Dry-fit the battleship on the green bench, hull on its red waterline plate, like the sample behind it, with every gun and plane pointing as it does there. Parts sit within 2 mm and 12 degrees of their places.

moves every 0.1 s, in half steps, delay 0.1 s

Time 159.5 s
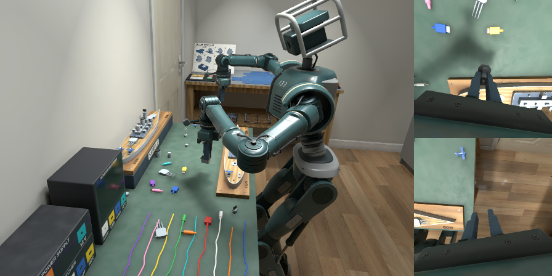C525 R522626658501600500480500598023e590578689 L506639514500600500541500591013e534599445

L558486594501566499500e445474569
L559486593501566499500e446478575
L559486593501566499500e448472585
L557486593500566500500e452472591
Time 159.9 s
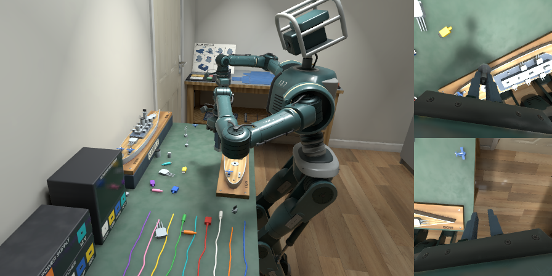C525 R522626658501600500480500598023e590578689 L518636533500600500579500561013e522595459

L557486593500566500500e458478602
L558492594500564500500e465490606
L556500590501562499500e475496606
L545514572501550499500
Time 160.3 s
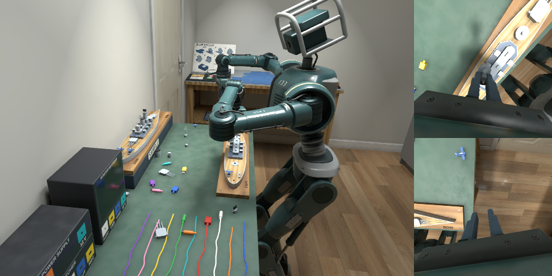C525 R522626658501600500480500598023e590578689 L530634552500600499598500518013e513590480

L533524550501536499500
L516518527500520500500
L505508510
hold
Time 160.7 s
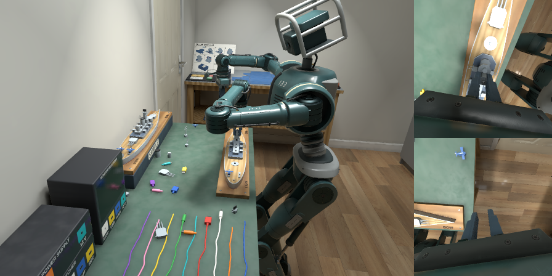C525 R522626658501600500480500598023e590579689 L537637564500600499599500490013e511592494

hold
L500500500
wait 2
L503504500500502500500
L503510500500506500500
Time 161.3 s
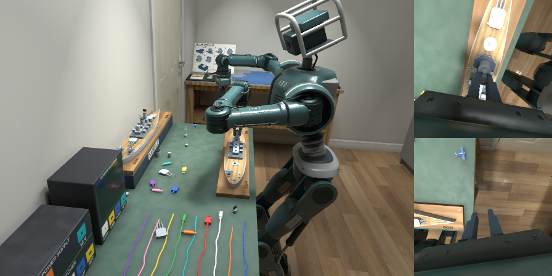C525 R522626658501600500480500598023e590579689 L537637564500600499599500490013e511592494

L500512500
L500510500
L500510500
L500510500
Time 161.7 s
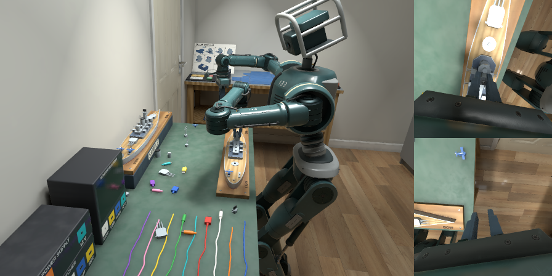C525 R522626658501600500480500598023e590579689 L538639564500600499599500487013e512593494

L500508500
hold
L500502500
hold
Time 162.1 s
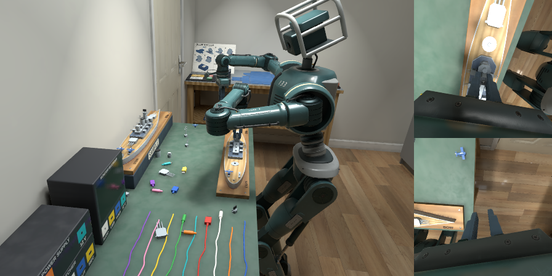C525 R522626658501600500480500598023e590579689 L538641564500600500599500487013e512594494

hold
L500502500500500500510
L500502500500500500509
hold
hold
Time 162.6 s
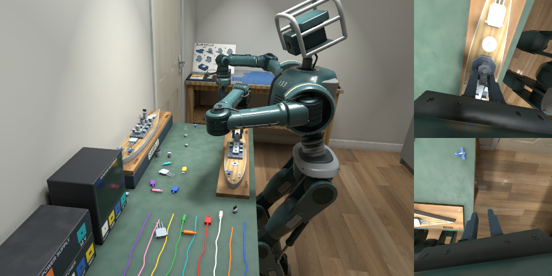C525 R522626658501600500480500598023e590579689 L538641564500600500599500487022e512594494

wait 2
L500466500
L496434496
L472422475497508500500e497430470
Re500498500 L443434450493516502494e504424442
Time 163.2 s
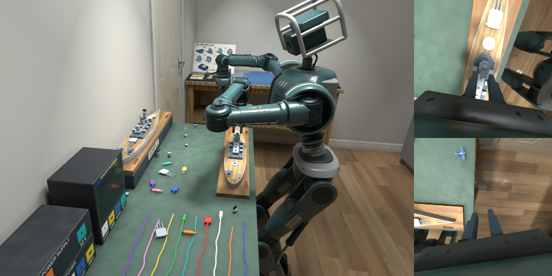C525 R522626658501600500480500598023e590579689 L537633563500600500599500486022e511590494

L418460430490520502500e512430423
L407486421490522502500e518466420
L402502418489524504500e519490424
L400508417489526504500e520502435
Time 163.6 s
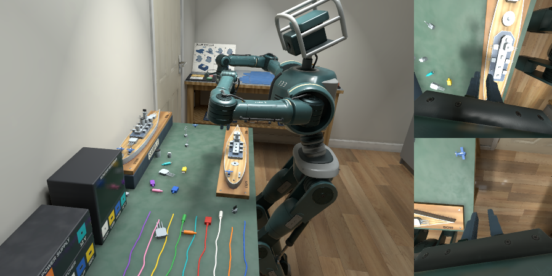C525 R522626658501600500480500598023e590579689 L520625549498600494596500472016e513577480

L401510415489526504500e522504439
L401510415489526506500e522504445
L400510417489526506500e520500456
L400510417489526506500
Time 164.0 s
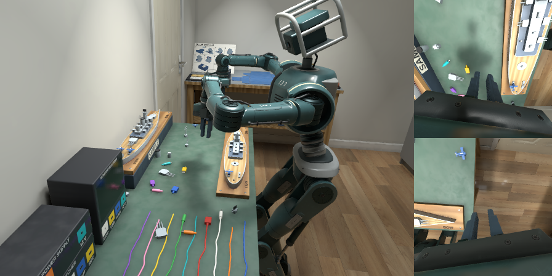C525 R522626658501600500480500598023e590578689 L499628531493599487589500455016e518578466

L402508418489524506500
L402508418491524508500
L400508420491526508500
L400508420491526508500
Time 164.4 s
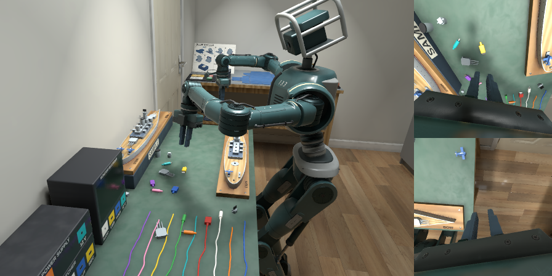C525 R522626658501600500480500598023e590578689 L478629514487597482580500440016e522578459

L400510420489526509500
L399510421491526510500
L399508421492526509500
L399510421494526510500
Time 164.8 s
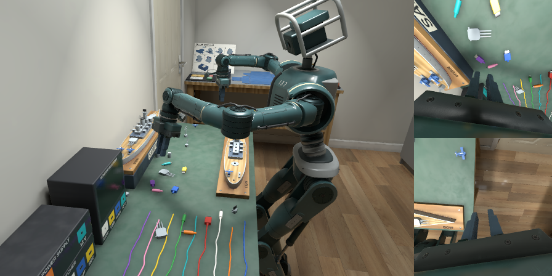C525 R522626658501600500480500598023e590578689 L457631497478595479568499426016e523579456

L400516422494526510500
L403528425494524510500
L417554440495520509500
L435580456496516507500
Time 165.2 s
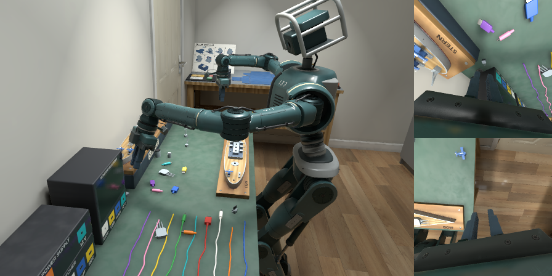C525 R522626658501600500480500598023e590578689 L437636481469593479554499416016e522581458

L462594477498510506500
L487588494
L499556504
L500522506
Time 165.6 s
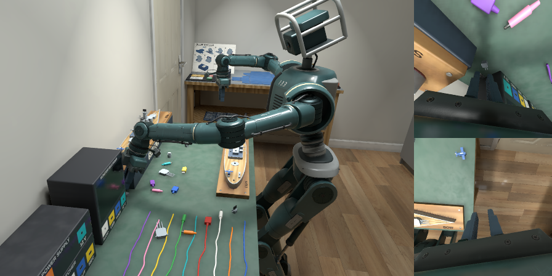C525 R522626658501600500480500598023e590578689 L431654476465592480549499413016e520590462

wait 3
L500500500
hold
hold
L500508497500500500484
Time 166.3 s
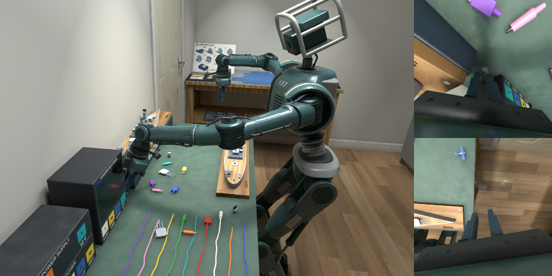C525 R522626658501600500480500598023e590578689 L431655477465591480549500413016e520591463

L498516496
L498518496
L499512499
hold
